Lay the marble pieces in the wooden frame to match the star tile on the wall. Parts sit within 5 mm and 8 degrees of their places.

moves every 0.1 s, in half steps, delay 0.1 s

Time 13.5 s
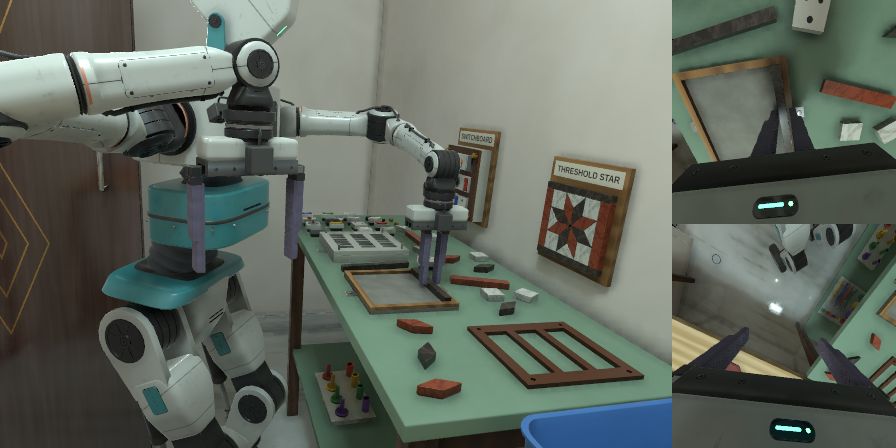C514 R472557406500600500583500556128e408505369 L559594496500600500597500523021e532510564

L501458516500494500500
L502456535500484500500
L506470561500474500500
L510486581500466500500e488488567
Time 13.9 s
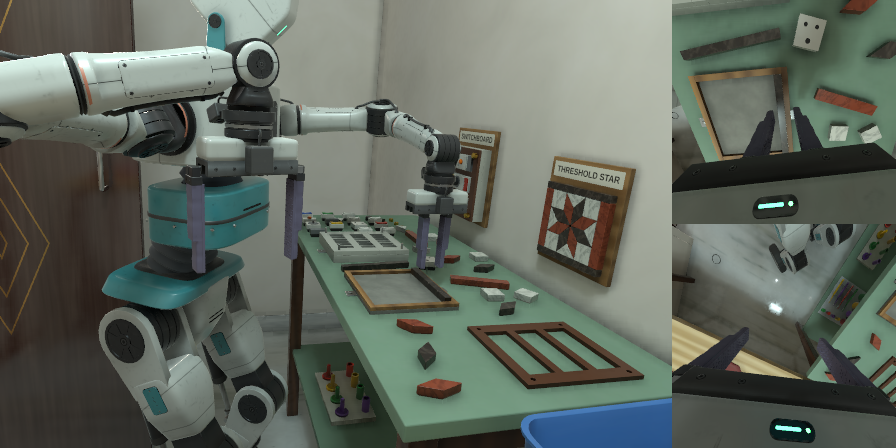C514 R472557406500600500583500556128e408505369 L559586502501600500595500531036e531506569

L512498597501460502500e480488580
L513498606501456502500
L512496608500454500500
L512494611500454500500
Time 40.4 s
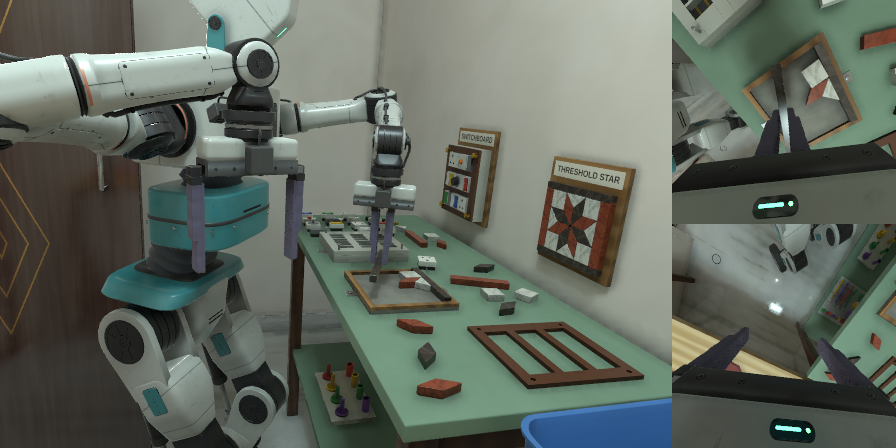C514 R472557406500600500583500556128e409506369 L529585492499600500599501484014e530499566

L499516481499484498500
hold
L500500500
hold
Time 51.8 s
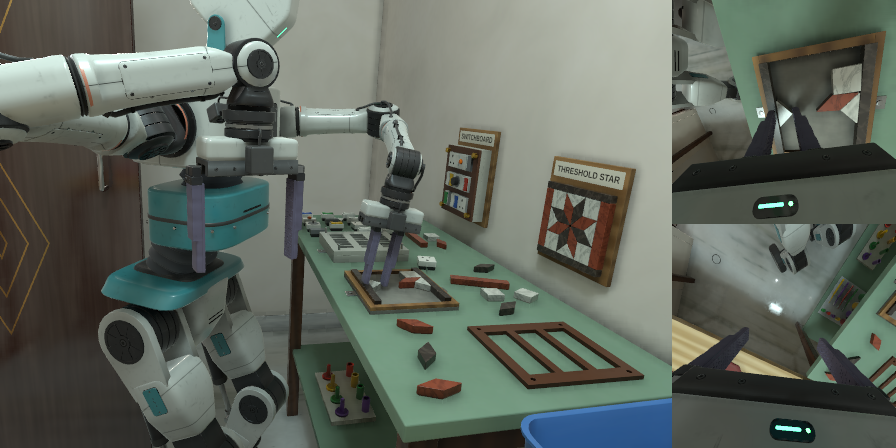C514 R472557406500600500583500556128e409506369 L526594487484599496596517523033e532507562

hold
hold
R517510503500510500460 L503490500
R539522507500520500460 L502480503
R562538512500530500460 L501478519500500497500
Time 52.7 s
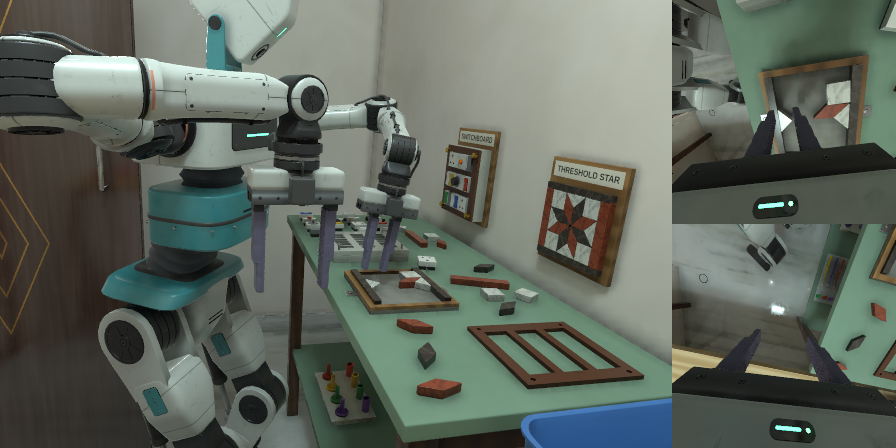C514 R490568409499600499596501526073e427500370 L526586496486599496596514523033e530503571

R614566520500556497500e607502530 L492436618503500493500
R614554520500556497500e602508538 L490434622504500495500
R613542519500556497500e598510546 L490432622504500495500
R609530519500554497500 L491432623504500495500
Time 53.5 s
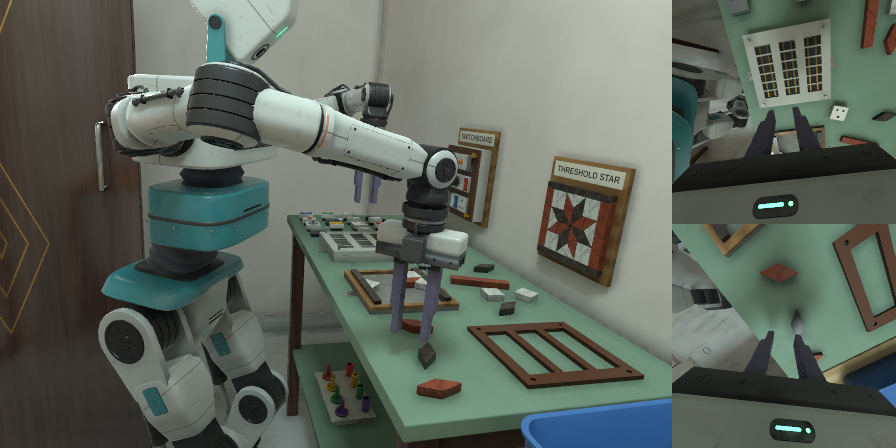C514 R537588418499600500587501450037e471503389 L522559547497600498597503523033e502498620

R522510504500510497500 L494496568
R510504500 L499500544504500499500
L500500524
L500500510
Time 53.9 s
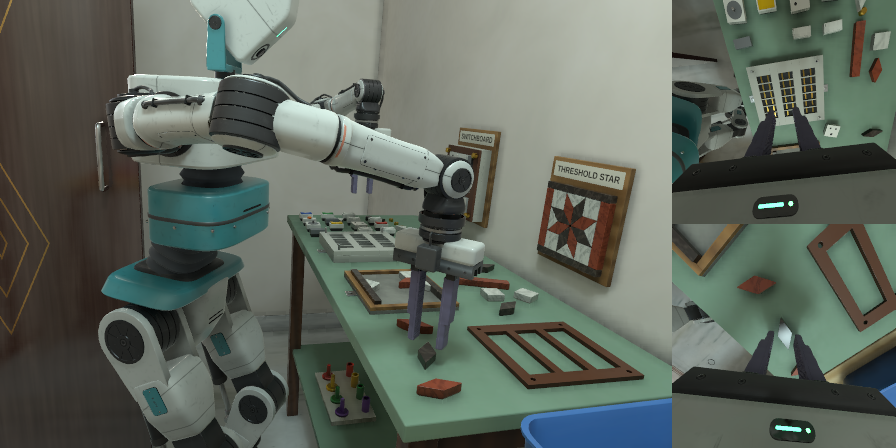C514 R543591419500600500581500442037e475505393 L521557563500600499597500523033e490506630

R500500500 L500500503
hold
hold
R501514502500502500500
R501528502
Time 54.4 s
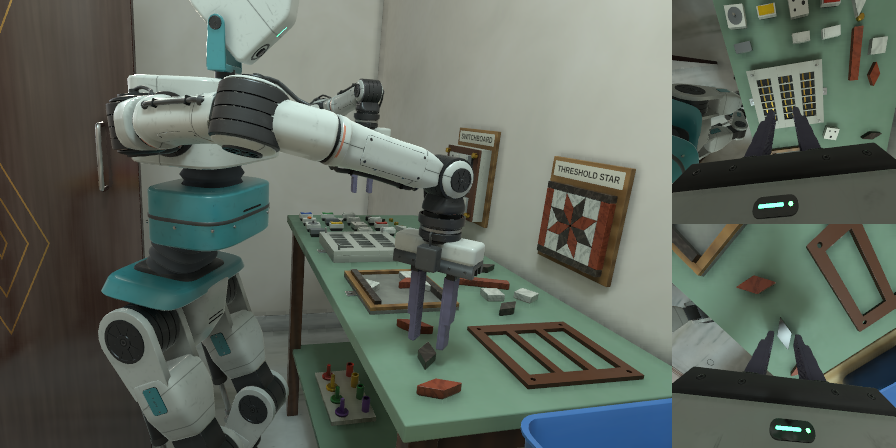C514 R543591419500600500581500442037e474505392 L521557564500600500597500523033e489506630

R501526502
R500516500500500500463
R500508500
hold
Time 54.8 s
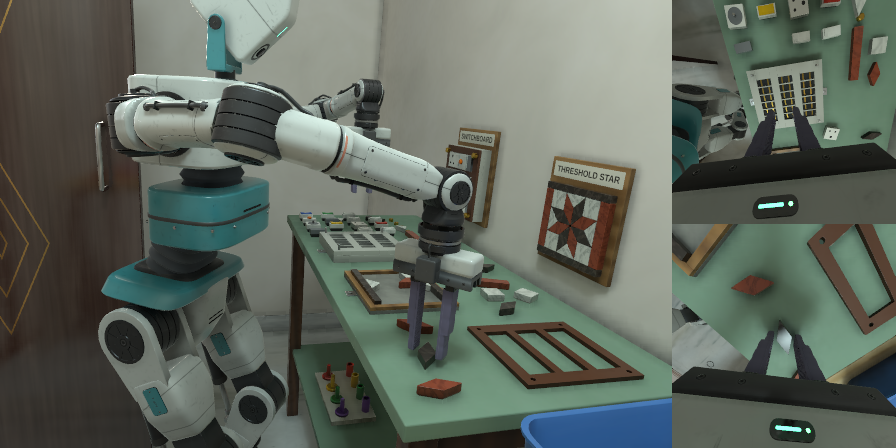C514 R543596419500600500581500441037e475508393 L521557564500600500597500523033e489506630

hold
R500498500
R500488500
R500476500
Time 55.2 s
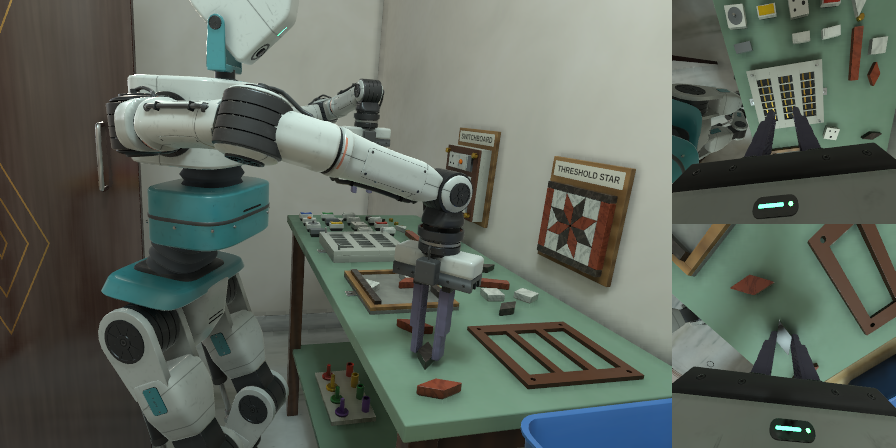C514 R543596419500600500581500441026e475508393 L521557564500600500597500523033e489506630

R500462500
R500452503500502500500
R497450517500512500500
R495454538500522500500
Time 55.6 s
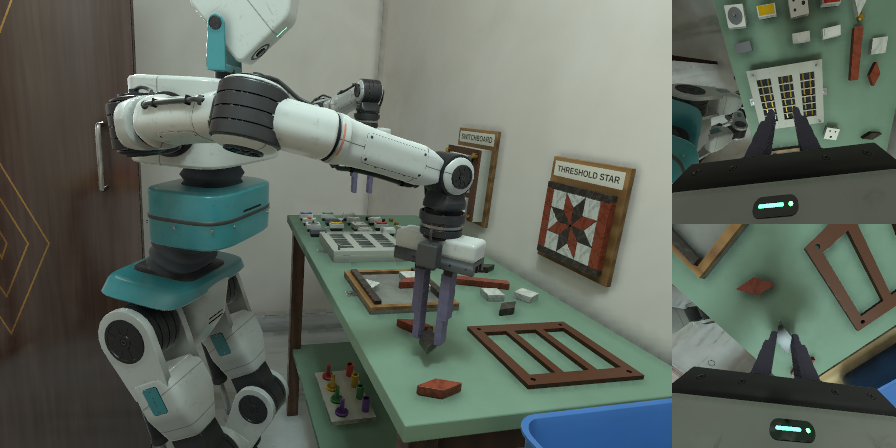C514 R543588419500600500580500441026e474504392 L521557564500600500597500523033e489506630

R489472564500536500500e514474520
R486488585500550500500e521476530
R483498602501558502500e526480538
R483500612501564502500e532484546
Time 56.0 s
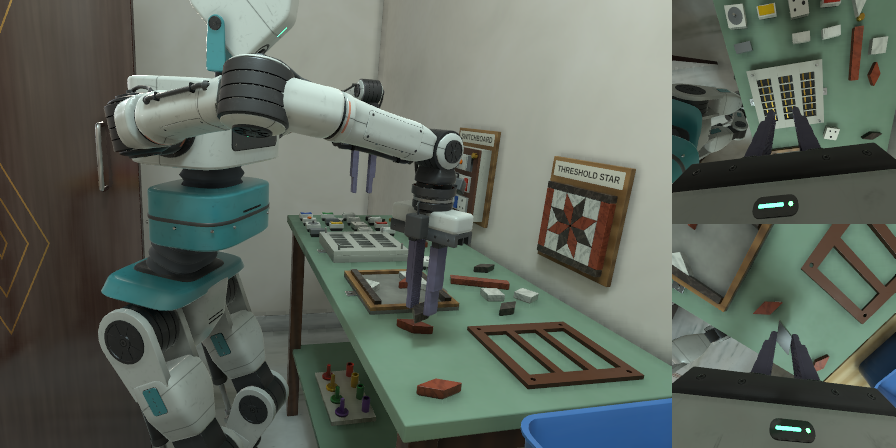C514 R541582433500600500561499421026e477499396 L521557564500600500597500523033e489506630

R481500616500568500500
R481500616502568499500
R481500616502568499500
R483502615500568500500
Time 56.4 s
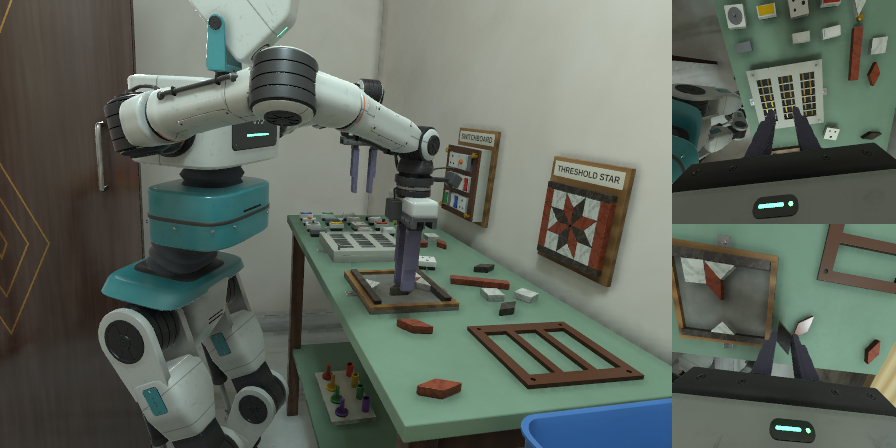C514 R537582458500600500516500401026e484495408 L521557564500600500597500523033e489506630

R483510612500566500500
R485520604502562499500
R485526584502550499500
R489526561502538499500
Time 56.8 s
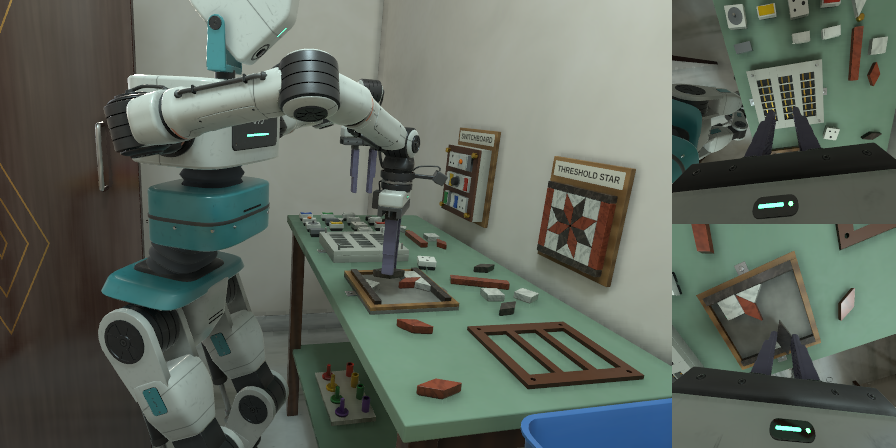C514 R533584483500600499467499406026e491494425 L521557564500600500597500523033e489506630

R493518539502524499500
R498510521500512500500
R499504508500506500500
hold
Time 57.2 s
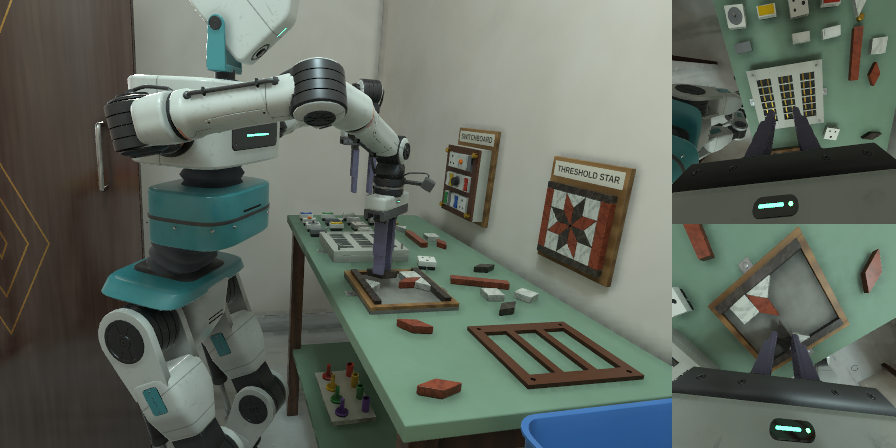C514 R531588492500600500448500414026e493496432 L521557564500600500597500523033e489506630

hold
R502500499
hold
hold
hold
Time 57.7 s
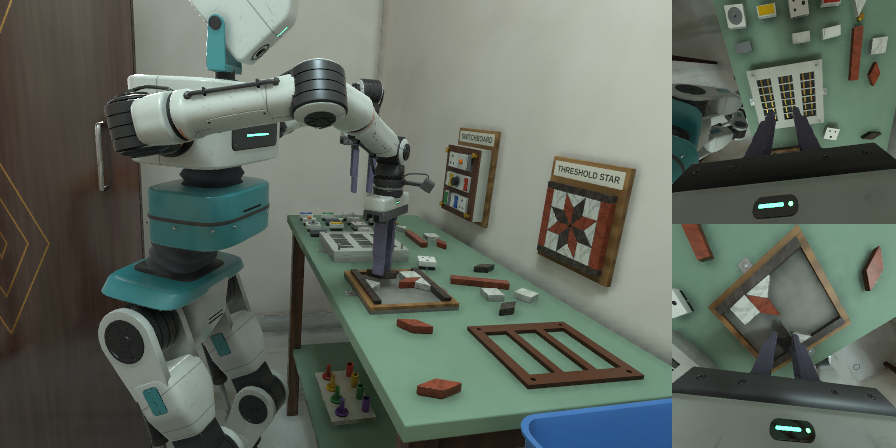C514 R531589493500600500448500415026e493496433 L521557564500600500597500523033e489506630

R503510500493500505500
R504522502485500510500
R504522499481500511500
R502516496482498510500
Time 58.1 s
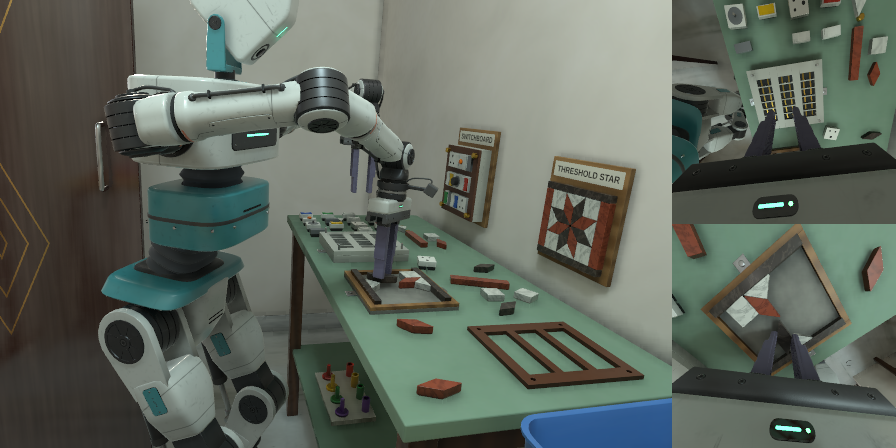C514 R531592493495600492448491415026e495499438 L521557564500600500597500523033e489506630

R500510497487500506500
R500506497494500502510
R500502497498500501507
hold
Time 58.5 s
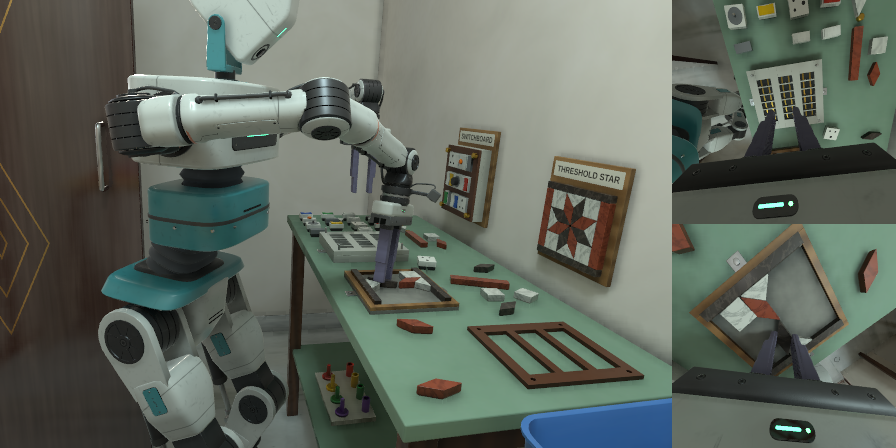C514 R532594492491598485449482416026e495502446 L521557564500600500597500523033e489506630

hold
hold
R498500497
R496498491
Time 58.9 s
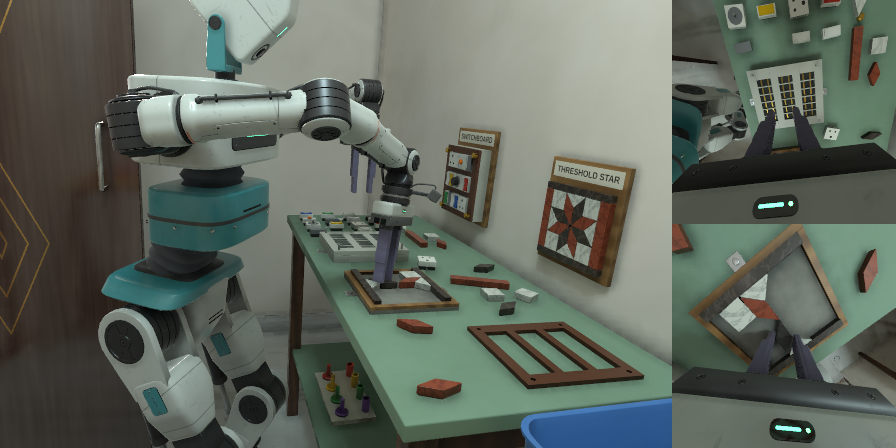C514 R531594492490598485449482416033e496502446 L521557564500600500597500523033e489506630

R497498492
R499500498
hold
hold
R500490500 L504508519500500500540
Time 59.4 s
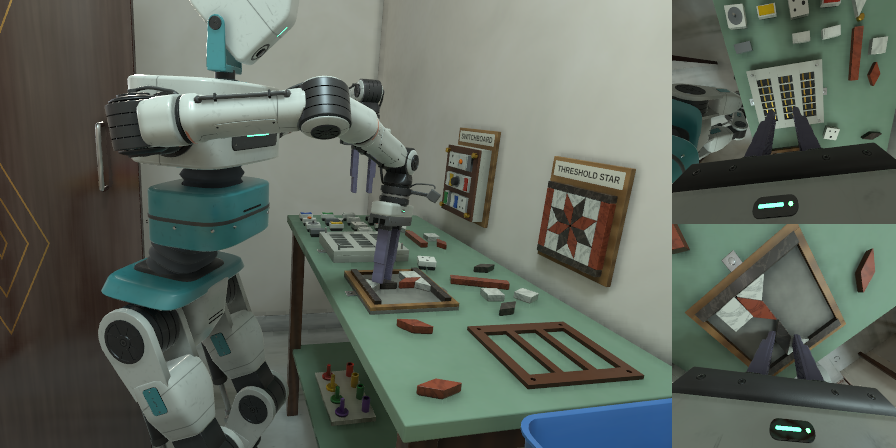C514 R531594491490598485449482416033e495502444 L521557564500600500597500523033e489506630

R499482498 L509520540500498500540
R489480488 L516532565499496498540
R477480470502500499500 L521542586499496498540
R465472446503500498500e481454428 L524550600500496500540
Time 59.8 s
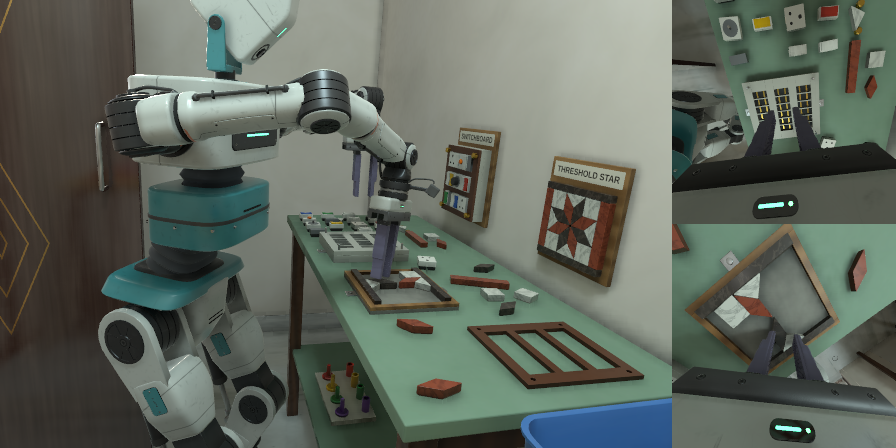C514 R529590489491598485449482416033e495499442 L523562575500600499597500525043e482511633

R451462427503500498500e470444409 L526554611502496499525e433544515
R438456411504500499500e454444393 L528556617502496499500e438540509
R431452404506500498500 L528556617502496499500e450528506
R430450400504500499500 L528556617504496499500e463518504
